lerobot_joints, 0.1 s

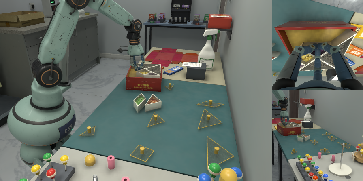R joints -51 13 103 -12 52 -14, 300 365 100, 7 7 -100, 33 94 8, 0, tips 0 -7 146, 6 3 146, -9 5 147. Torso joints 167. Base. Camera 653 -774 537, -27 86 -44, 95 30 0
{"j1.pos": -51.1, "j2.pos": 13.0, "j3.pos": 103.4, "j4.pos": -11.7, "j5.pos": 51.8, "j6.pos": -13.7, "grip.pos": 0, "thumb_x.pos": 0.0, "thumb_y.pos": -6.9, "thumb_z.pos": 145.8, "index_x.pos": 5.9, "index_y.pos": 2.6, "index_z.pos": 145.6, "middle_x.pos": -8.5, "middle_y.pos": 5.2, "middle_z.pos": 146.5, "t1.pos": 166.9, "forward.pos": 0.0, "left.pos": 0.0, "turn_left.pos": 0.0}

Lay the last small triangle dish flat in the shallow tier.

{"j1.pos": -51.1, "j2.pos": 13.1, "j3.pos": 103.3, "j4.pos": -11.6, "j5.pos": 51.7, "j6.pos": -13.7, "grip.pos": 0, "thumb_x.pos": 0.0, "thumb_y.pos": -1.9, "thumb_z.pos": 142.8, "index_x.pos": -1.1, "index_y.pos": -1.4, "index_z.pos": 141.6, "middle_x.pos": -0.5, "middle_y.pos": 0.2, "middle_z.pos": 142.5, "t1.pos": 166.8, "forward.pos": 0.2, "left.pos": 0.0, "turn_left.pos": 0.0}
